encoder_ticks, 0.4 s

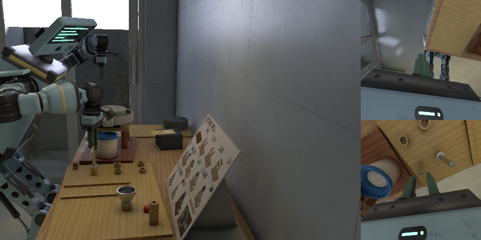R joints 127 85 -90 121 -86 95 -129, 396 -423 912, -1 0 -100, -25 -97 0, 28. L joints 156 67 -91 123 119 -109 59, 366 313 1080, 1 1 -100, -1 -100 -1, 0. Torso joints 357. Base. Camera 572 -1799 1358, 12 96 -24, 99 -12 3
3488,3013,1019,3425,1065,3126,580,28,3826,2814,1008,3448,3401,812,2725,0,357,0,0,2048

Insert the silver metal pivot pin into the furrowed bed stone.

3481,3008,1015,3421,1056,3122,581,28,3827,2813,1008,3449,3400,811,2724,0,357,0,0,2048
